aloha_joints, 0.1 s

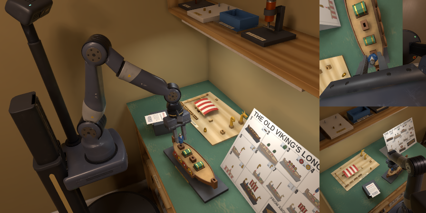R joints 23 23 101 -11 52 67, 410 -186 117, 2 -17 -98, -99 -12 0, 28. Torso joints 499. Base. Camera 97 -1007 891, 23 80 -56, 93 -35 -12
[0.404, 0.401, 1.764, -0.194, 0.900, 1.162, 0.26, 0.499, 0.000, 0.000, 0.000]

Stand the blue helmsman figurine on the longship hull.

[0.405, 0.407, 1.775, -0.196, 0.883, 1.161, 0.18, 0.499, 0.000, 0.000, 0.000]
